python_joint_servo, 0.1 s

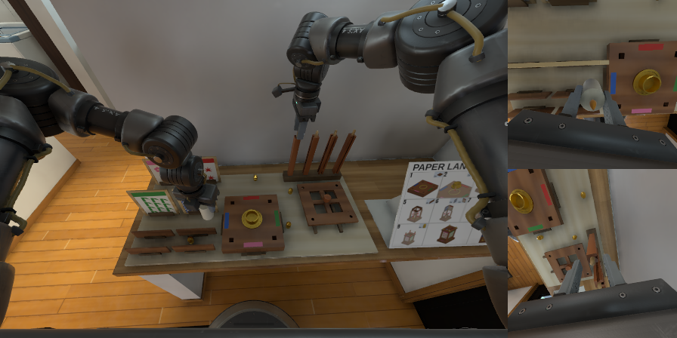R joints 114 3 -130 59 -69 39 53, 653 -158 265, 0 -1 -100, 100 5 0, 40. L joints 100 23 -112 125 -69 -10 -2, 438 148 135, 13 -2 -99, -21 -98 0, 37. Torso joints 696. Base. Head 0 48. Camera 129 -8 655, 67 0 -74, 0 -100 -1
right.servo_j([1.987, 0.049, -2.269, 1.035, -1.199, 0.685, 0.921])
right.gripper.move(0.040)
left.servo_j([1.752, 0.393, -1.957, 2.187, -1.211, -0.174, -0.030])
left.gripper.move(0.037)
torso.move(0.696)
base.move(0.000, 0.000, 0.000)
head.move(0.000, 0.836)

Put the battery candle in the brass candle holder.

right.servo_j([1.983, 0.050, -2.268, 1.036, -1.196, 0.682, 0.922])
left.servo_j([1.766, 0.227, -1.904, 2.108, -1.232, -0.115, 0.068])
left.gripper.move(0.000)
torso.move(0.698)
